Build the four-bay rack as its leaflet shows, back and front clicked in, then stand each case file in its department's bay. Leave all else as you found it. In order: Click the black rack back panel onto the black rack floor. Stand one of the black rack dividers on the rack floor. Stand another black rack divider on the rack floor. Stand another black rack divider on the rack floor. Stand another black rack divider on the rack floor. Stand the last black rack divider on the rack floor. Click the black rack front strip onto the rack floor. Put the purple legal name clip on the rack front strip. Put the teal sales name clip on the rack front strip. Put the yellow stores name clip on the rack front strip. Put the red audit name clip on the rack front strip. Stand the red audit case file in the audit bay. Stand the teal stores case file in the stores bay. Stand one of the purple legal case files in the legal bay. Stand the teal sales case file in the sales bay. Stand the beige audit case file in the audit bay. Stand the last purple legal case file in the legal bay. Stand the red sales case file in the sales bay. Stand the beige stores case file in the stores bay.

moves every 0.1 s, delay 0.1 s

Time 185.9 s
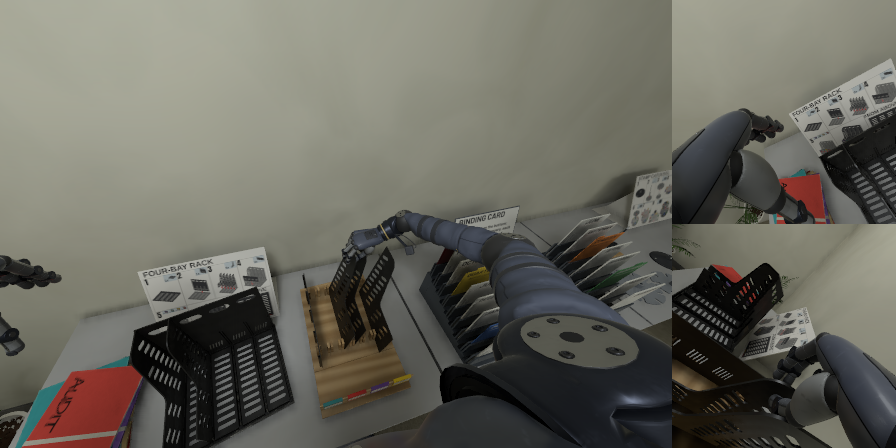C543 R516656371461592498411461475014t515533625i524562626m506562626r490540566l478539559e588588319 L385580289500600500543500410096t515512623i521394624m504394625r488393622l472396602e367574205 E474543

Rt500505500i500493500m500494500
R500500500t500504500i500493499m500495500
Rt500504500i500493499m500494500
Rt500505500m500494500
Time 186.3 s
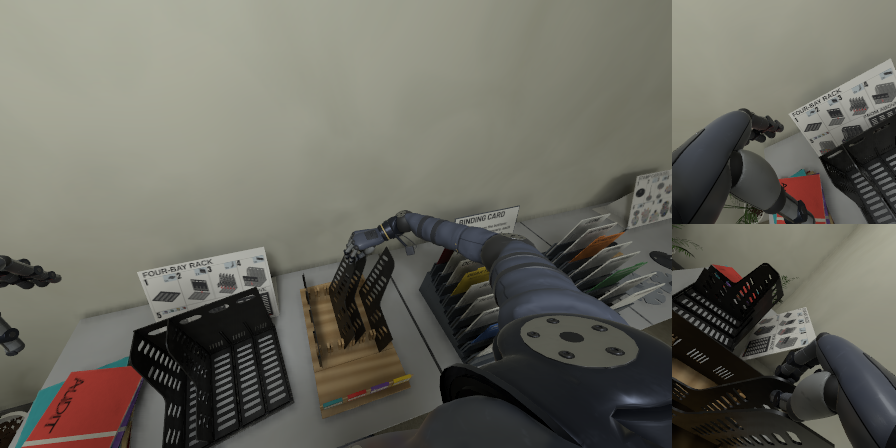C543 R516657371460592498411461475002t515538625i524554626m506555625r490540566l478539559e588588319 L385580289500600500543500410096t515512623i521394624m504394625r488393622l472396602e367574204 E474543

Rt501514495i498493497m500494497r500501499l500500499
Rt503528487i496487494m499489493r500500497l500500497
Rt505538477i495482490m498484488l501500497
Rt505536479r500500497
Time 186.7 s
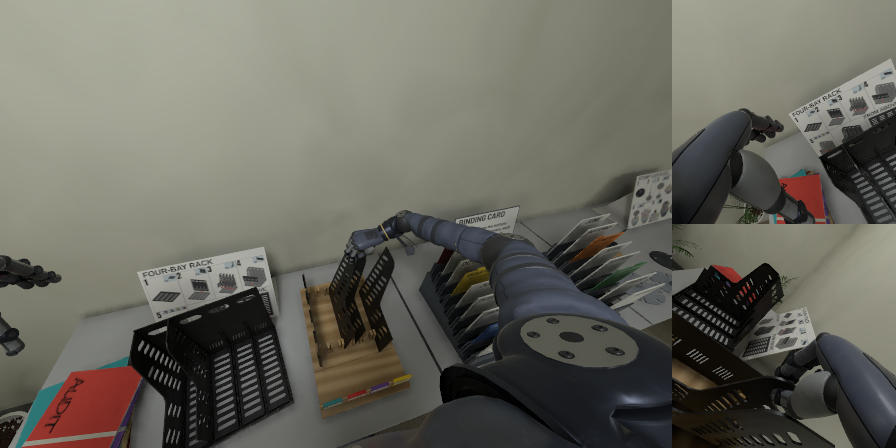C543 R516657371460592498411461475000t515540624i523553625m507553625r490540564l478539558e588588319 L385580289500600500543500410096t515512623i521394624m504394625r488393622l472396602e367574204 E474543

Ri495479490m498482489r500500497l501501498
Rt505535480l501501498
R499498500500500499500r500500497l500500498
R496491499500500497500i494480490m498483490r500500497l500500498
R494482498501500496500
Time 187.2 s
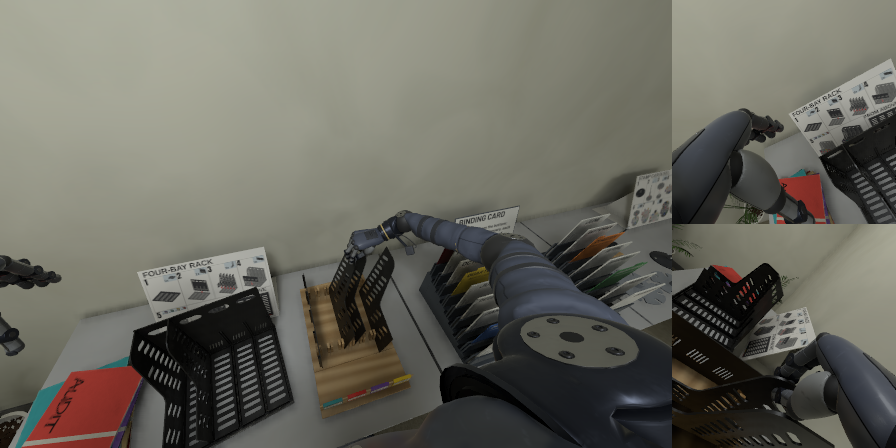C543 R515656371461592498411461475000t515541624i524552626m506552625r490540561l479540555e588588319 L385580289500600500543500410096t515512623i521394624m504394625r488393622l472396602e367574204 E474543

R498476499501500497500t505536480r500501497l500501498
R503473500
R505472500
R503472497501500500500r500501499l500501499
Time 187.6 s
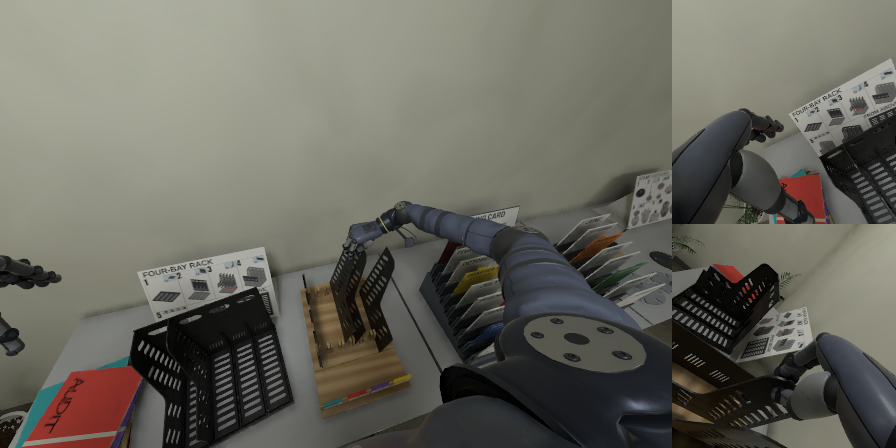C543 R515647371465594498410465475000t516541624i525552626m507553625r490541557l478541552e592583319 L385580289500600500543500410096t515512623i521394624m504394625r488393622l472396602e367574204 E474543

R498473490502500500500e516482495
R492473482502500499500
R486476474502500497500r499501499l500500499
R480479469502499496500
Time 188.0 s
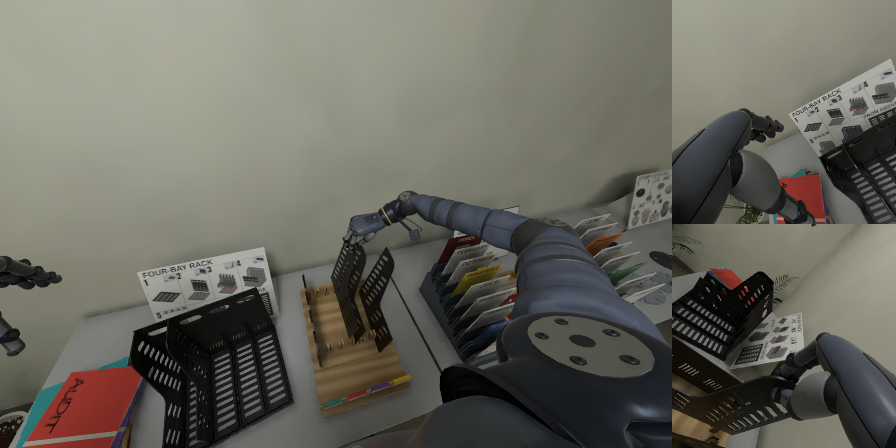C543 R514636367465594501409467474000t515541624i525552626m507553625r490541557l478542551e599576317 L385580289500600500543500410096t515512623i521394624m504394625r488393622l472396602e367574204 E474543

R475480465501498495500
R473480462500497494500
R472480460501497493500
R472479461501498494500e494489508
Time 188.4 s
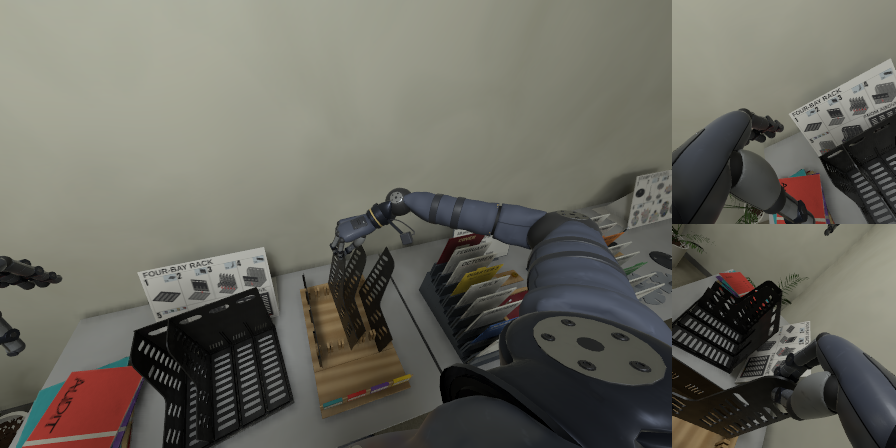C543 R504627352473596502408475471000t515541624i525552625m507553625r490542556l478542551e601571317 L385580289500600500543500410096t515512623i521394624m504394625r488393622l472396602e367574204 E474543

R472479461501498494500e490489511
R474481463501498494500
R479485469500498495500
R485489478500498496500
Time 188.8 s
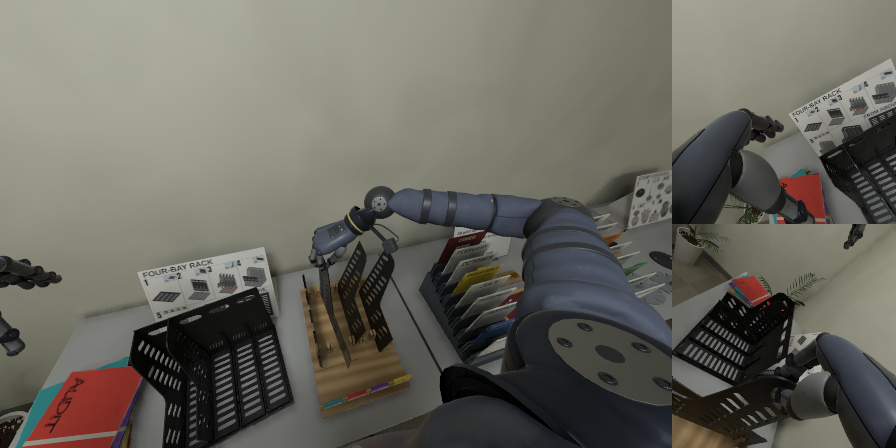C543 R492618335483598504407485467000t515541624i525552625m507553625r490542556l478542551e597567321 L385580289500600500543500410096t515512623i521394624m504394625r488393622l472396602e367574204 E474543

R492493489
hold
hold
hold
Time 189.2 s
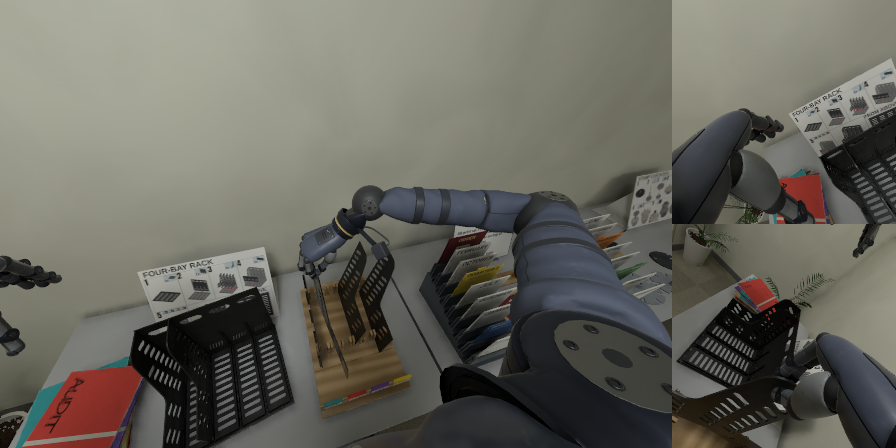C543 R488615329486599504407488466000t515541624i525552625m507553625r490542556l478542551e594566324 L385580289500600500543500410096t515512623i521394624m504394625r488393622l472396602e368574204 E474543

hold
B500500504
B500500516
Rt506536480i494480490r500501500 B500500534
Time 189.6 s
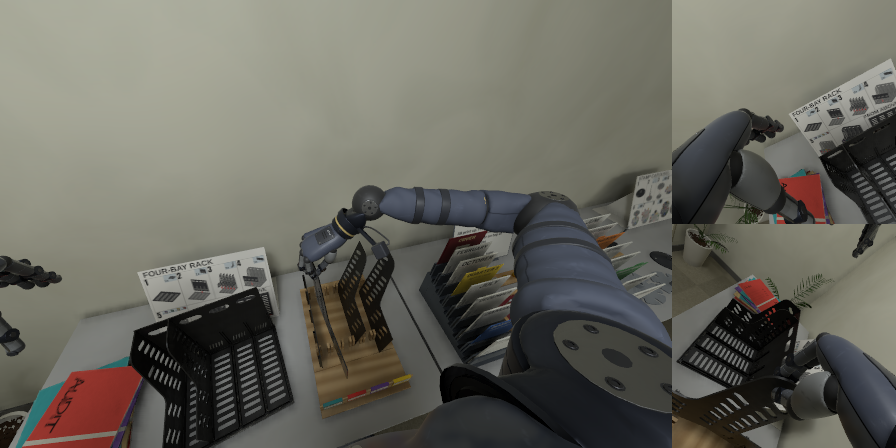C543 R488615329486599504407488466000t515541624i525552625m507553625r490542556l478542551e594566324 L385580289500600500543500410096t515512623i521394624m504394625r488393622l472396602e367574204 E474543

R498499498 L498500498 B500500550
B500500560
R497499498 B500500565
B500500565
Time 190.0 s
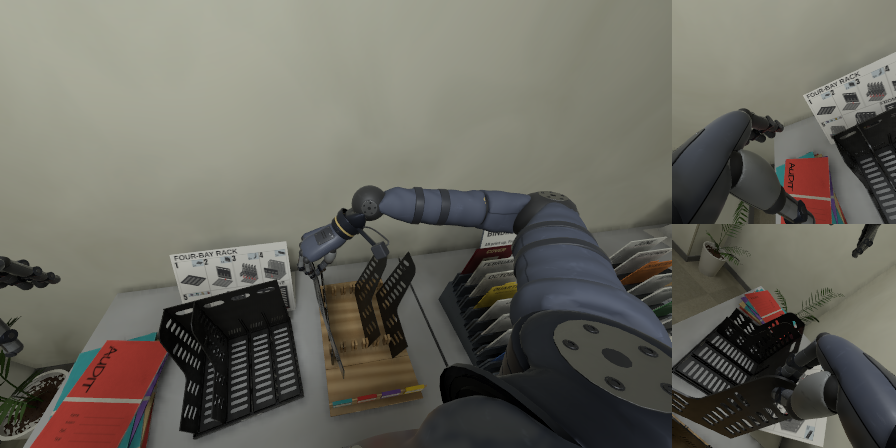C543 R488615329486599504407488466000t515541624i523552626m507553625r490543556l478542551e594566324 L385580289500600500543500410096t515512623i521394624m504394625r488393622l472396602e367574204 E474543

B500500559
B500500549
B500500534
B500500517
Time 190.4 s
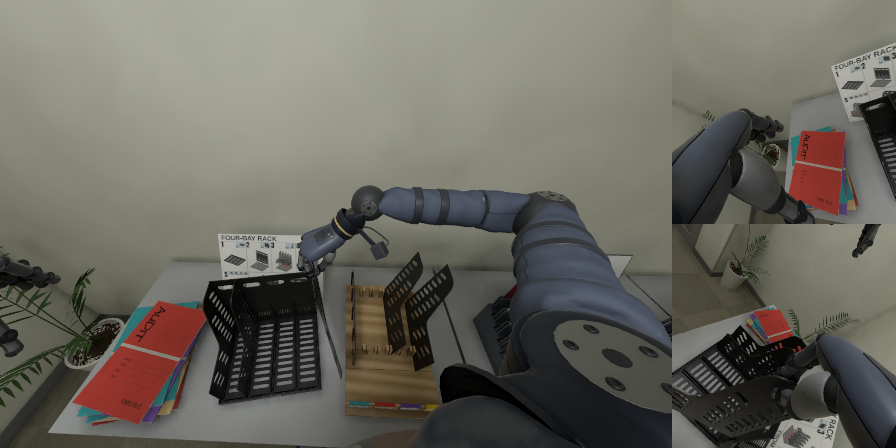C543 R488615329486599504407488466000t515541624i523553626m507553625r490543556l478542551e594566324 L385580289500600500543500410096t515512623i521394624m504394625r488393622l472396602e368574204 E474543

R502500501 L502500501
hold
L502499501
hold
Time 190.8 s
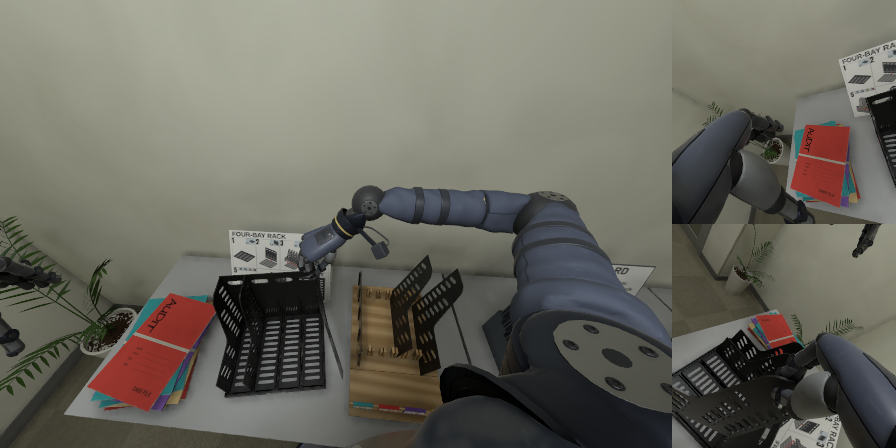C543 R488615329486599504407488466000t515541624i523553626m507553625r490543556l478542551e594566324 L385580289500600500543500410096t515512623i521394624m504394625r488393622l472396602e367574204 E474543

R500499499
hold
hold
hold
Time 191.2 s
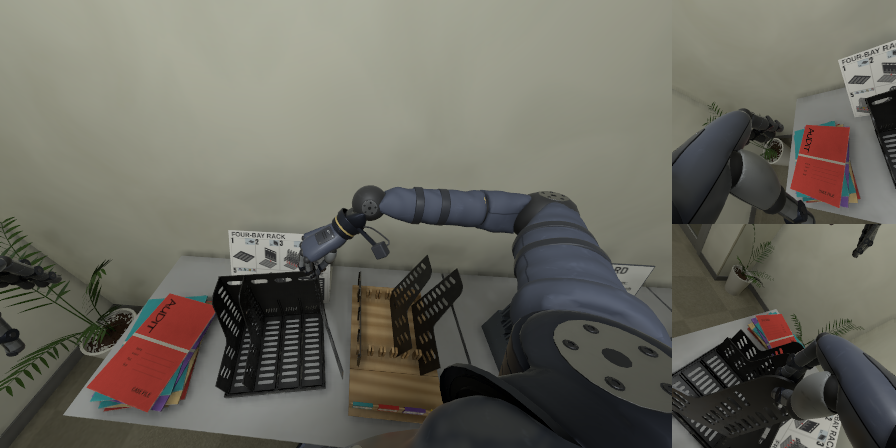C543 R488615329486599504407488466000t515541624i523553626m507553625r490543556l478542551e594566324 L385580289500600500543500410096t515512623i521394624m504394625r488393622l472396602e367574204 E474543

R489499501499503500500
R476499501498505500500
R464499501498507500500
R457498501498509501500
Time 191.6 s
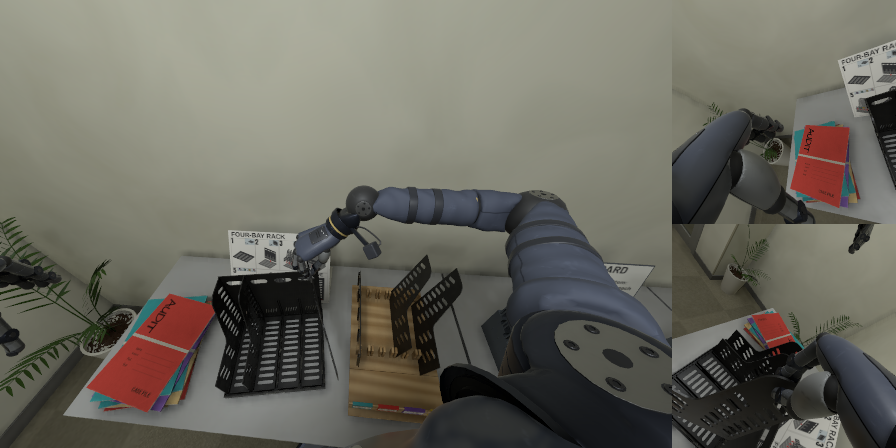C543 R483615330486599503406488469000t515541624i523553626m507553625r490543556l478542551e589567326 L385580289500600500543500410096t515512623i521394624m504394625r488393622l472396602e367574204 E474543

R454498501498510501500
R455498501497510501500
R458499502498510501500e461500512
R461501503498508501500
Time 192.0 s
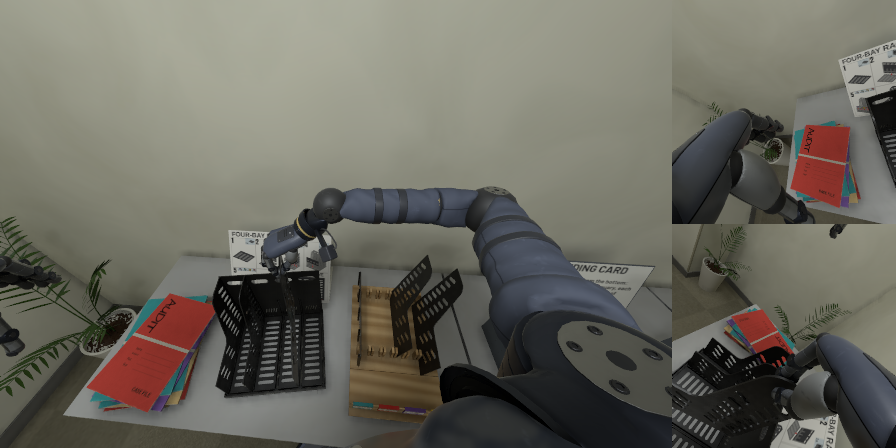C543 R464615330486599501402486484000t515541624i523553626m507553625r490543556l478542551e574570333 L385580289500600500543500410096t515512623i521394624m504394625r488393622l472396602e368574204 E474543

R468504504499505501500
R477506504
R489504503
R497501501
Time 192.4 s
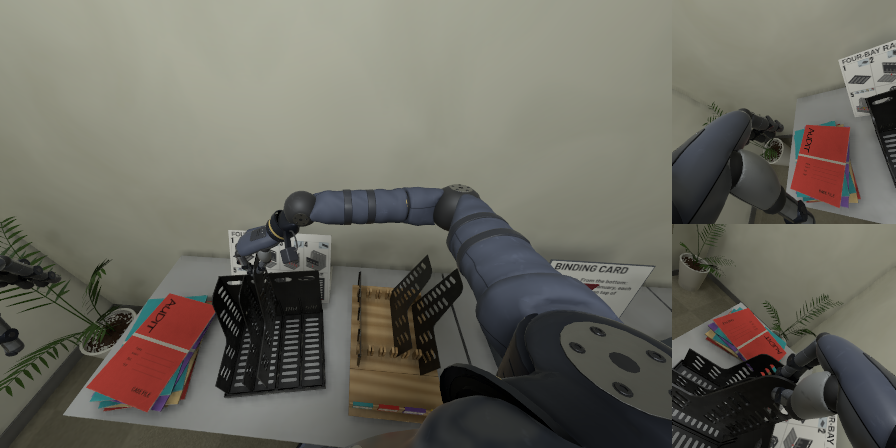C543 R450616332485599501401485492000t515541624i523553626m507553625r490543556l478542551e560570336 L385580289500600500543500410096t515512623i521394624m504394625r488393622l472396602e368574204 E474543

hold
hold
R501499500500501500500
hold
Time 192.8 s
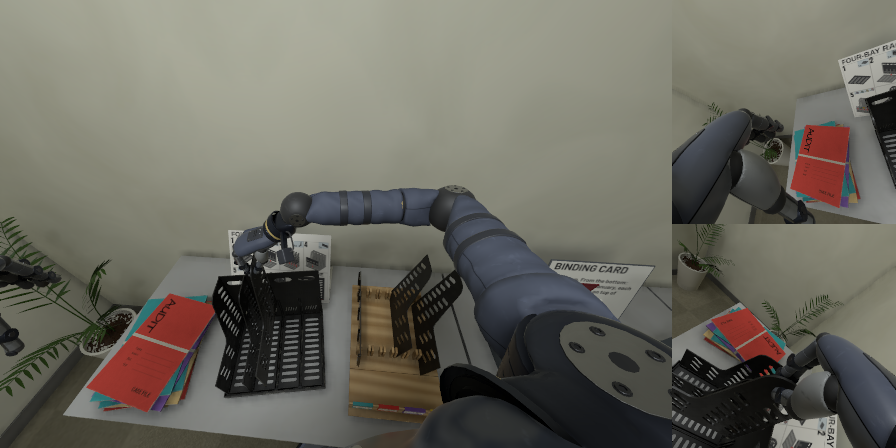C543 R449617332485599501401485492000t515541624i523553626m507553625r490543556l478542551e559571336 L385580289500600500543500410096t515512623i521394624m504394625r488393622l472396602e367574204 E474543

R500502502
R500506507499500500500
R500510511499500501500
R499510512499500501500
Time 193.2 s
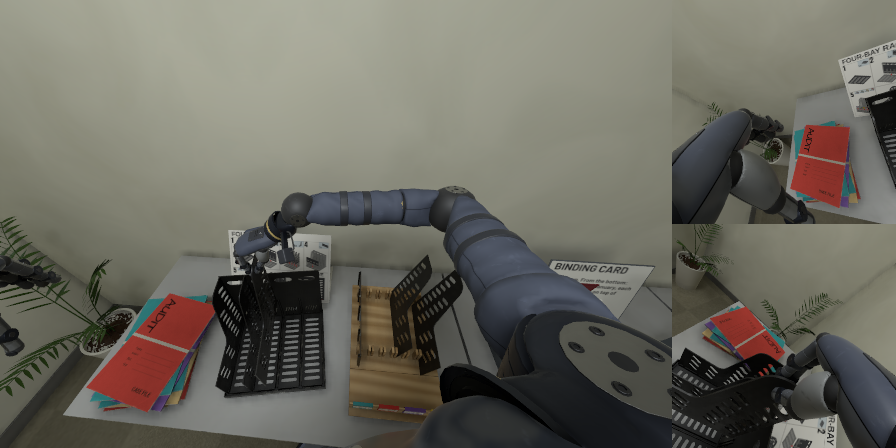C543 R449618334485599501401485493000t515541624i523553626m507553625r490543556l478542551e559571336 L385580289500600500543500410096t515512623i521394624m504394625r488393622l472396602e367574204 E474543

R500508509
R500503504
hold
Rt506535481m498482489
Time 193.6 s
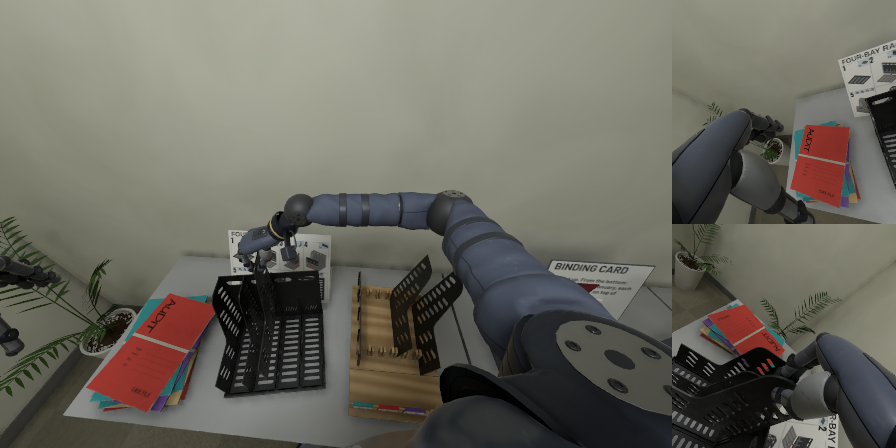C543 R448621337484599500402484493000t515541624i523553626m507553625r490543556l478542551e559573335 L385580289500600500543500410096t515512623i521394624m504394625r488393622l472396602e367574204 E474543

hold
R500501500
R500503500
R499505499
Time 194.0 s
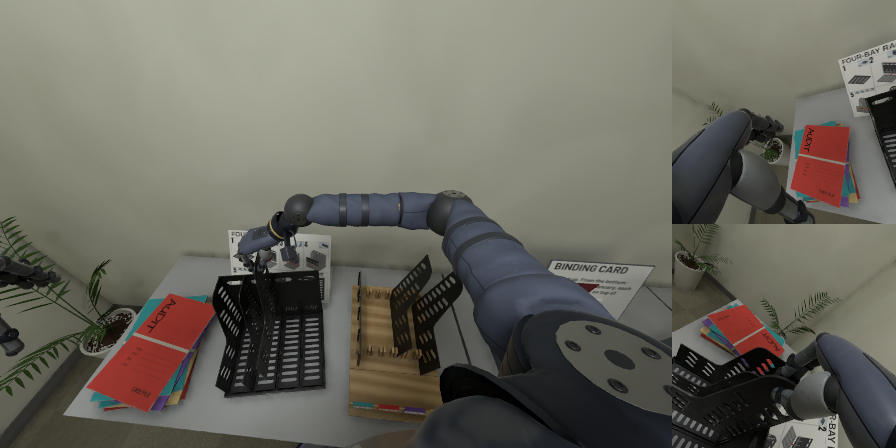C543 R448621337484599500402484493000t515541624i523553626m506552625r490543556l478542551e559573335 L385580289500600500543500410096t515512623i521394624m504394625r488393622l472396602e367574204 E474543

R499505499m499484490
R500505499
R500507500
R500500500
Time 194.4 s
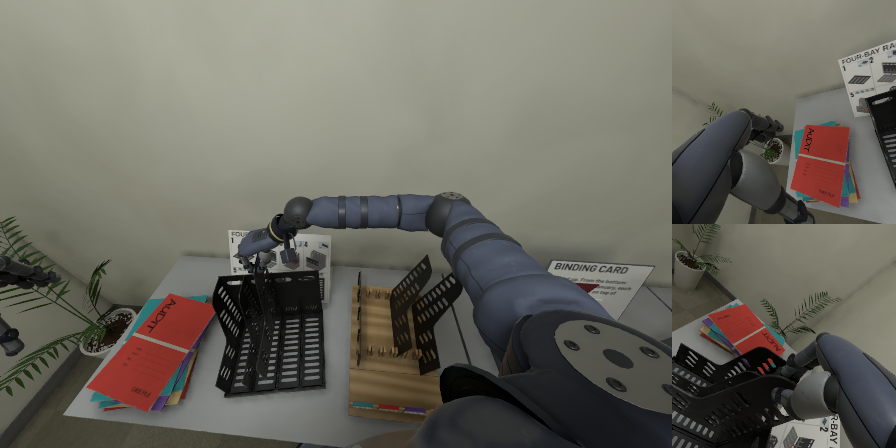C543 R448623337484599500402484493000t515541624i523553626m506552625r490543556l478542551e558574335 L385580289500600500543500410096t515512623i521394624m504394625r488393622l472396602e367574205 E474543

R501499502
hold
hold
hold
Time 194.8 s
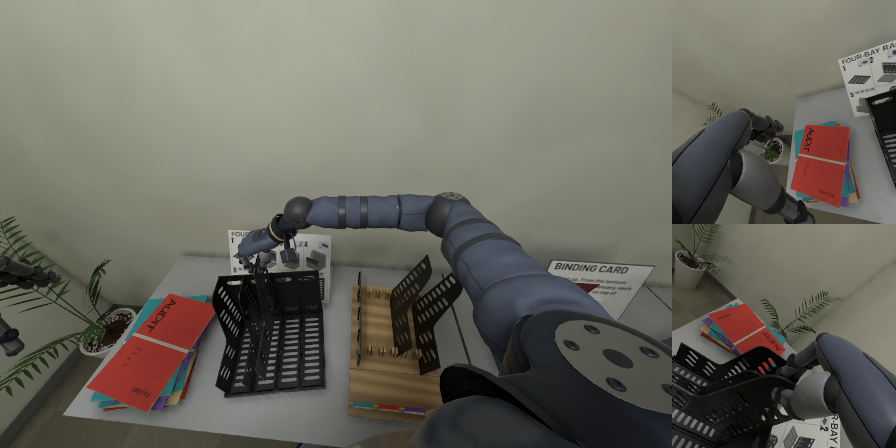C543 R448623337484599500401484493000t515541624i523553626m507552625r490543556l478542551e558574335 L385580289500600500543500410096t515512623i521394624m504394625r488393622l472396602e367574204 E474543

hold
R501496499
R500493500
hold
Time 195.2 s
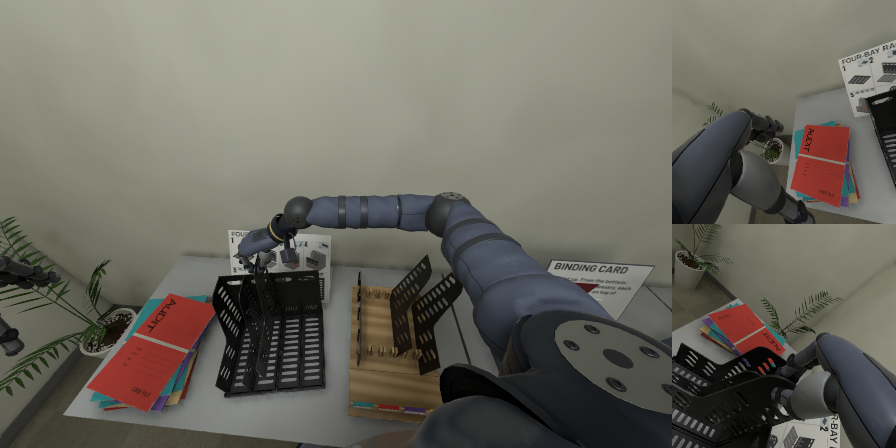C543 R448622337484599500402484493000t515541624i523553626m507552625r490543556l478542551e558574335 L385580289500600500543500410096t515512623i521394624m504394625r488393622l472396602e367574205 E474543

hold
hold
hold
R501499496
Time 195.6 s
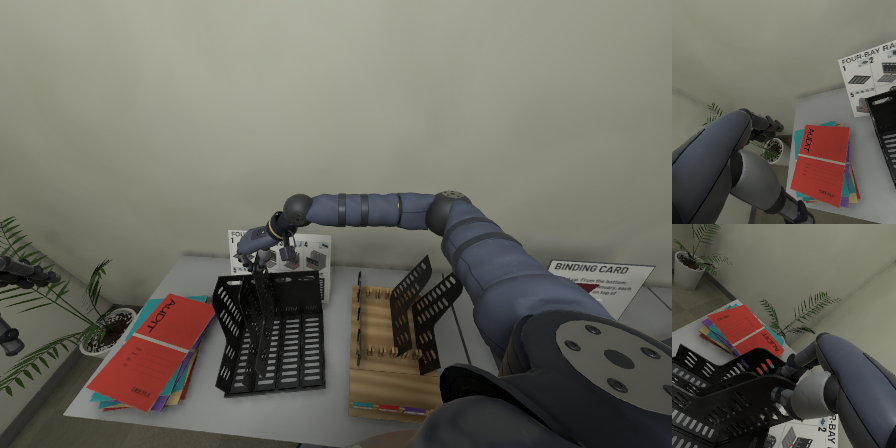C543 R448621337484599500402484493000t515541624i523553626m507552625r490543556l478542551e558574335 L385580289500600500543500410096t515512623i521394624m504394625r488393622l472396602e367574204 E474543

R501499494
R501500496
R501500499499499500500
R501500500
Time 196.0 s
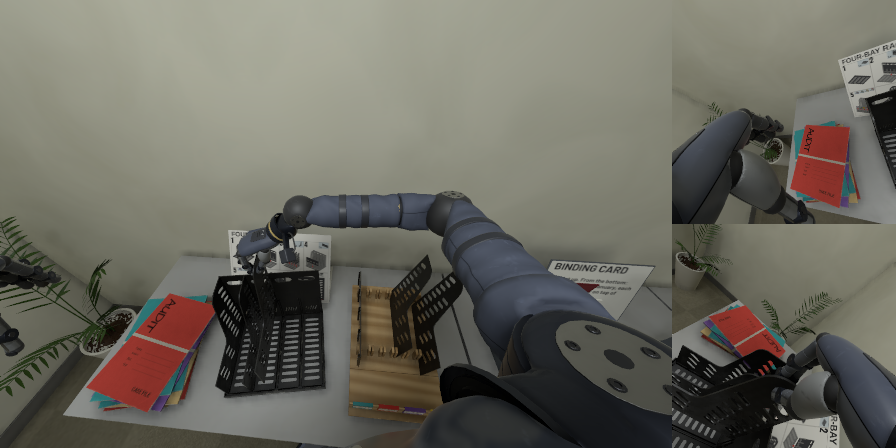C543 R448621336484599500402484493000t515541624i523553626m507552625r490543556l478542551e559574335 L385580289500600500543500410096t515512623i521394624m504394625r488393622l472396602e367574204 E474543

R501500501
R501500501500499499500
hold
R500499500500500500500
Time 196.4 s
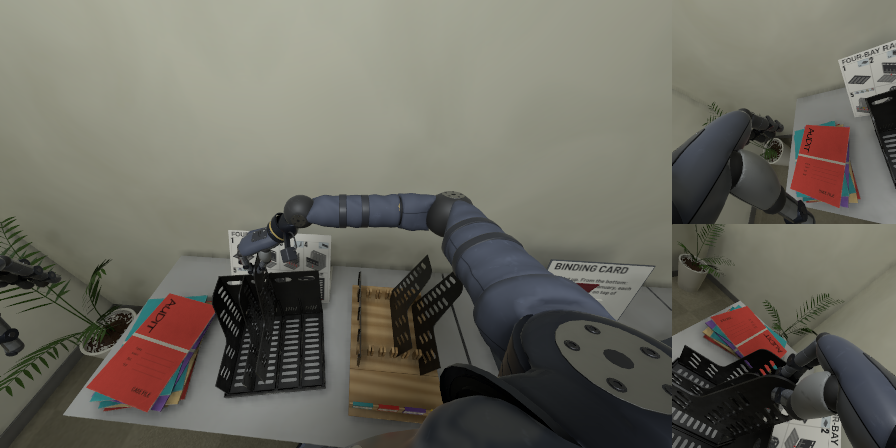C543 R449621336485599499402485491000t515541624i523553626m507552625r490543556l478542551e559574335 L385580289500600500543500410096t515512623i521394624m504394625r488393622l472396602e367574204 E474543

Rt505535481m498483490
hold
R500499501499500500500
hold
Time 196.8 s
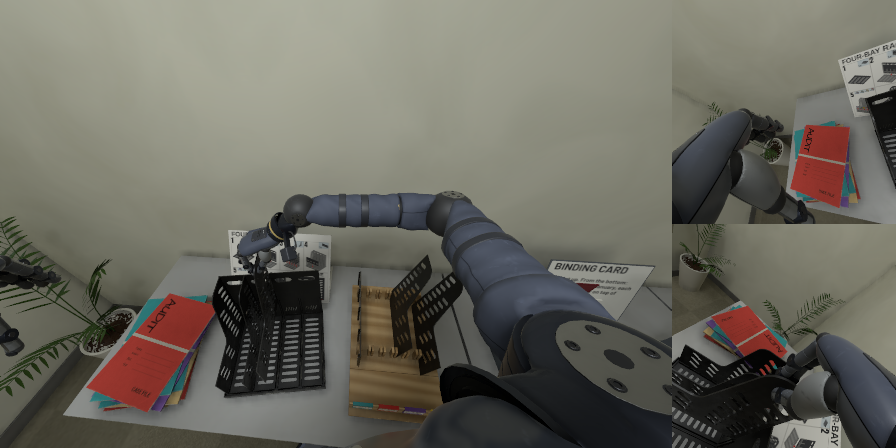C543 R449621336485599499402485491000t515541624i523553626m506552625r490543556l478542551e559574335 L385580289500600500543500410096t515512623i521394624m504394625r488393622l472396602e367574204 E474543

R500499501499499501500
hold
R500500501
R500500500499500500500
